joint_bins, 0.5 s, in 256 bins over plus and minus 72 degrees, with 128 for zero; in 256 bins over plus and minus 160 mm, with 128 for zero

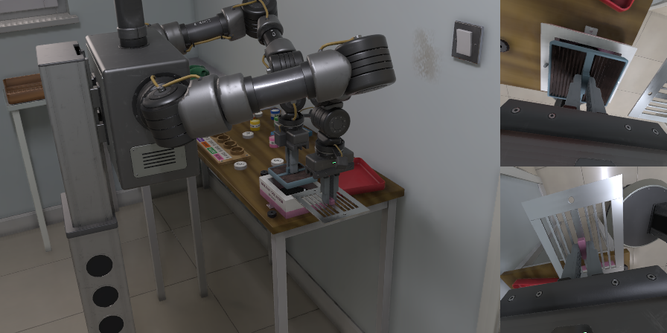R joints 105 22 -120 117 -62 2 86, 454 -174 884, 0 0 -100, -100 -9 0, 11. L joints 102 1 -113 106 -65 6 19, 438 20 886, 0 0 -100, 8 -100 0, 10. Torso joints 713. Base. Camera -133 -1324 1592, 29 86 -43, 94 -34 -5

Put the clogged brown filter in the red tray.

128 128 128 128 128 128 128 18 129 129 127 124 129 130 116 18 129 128 128 128
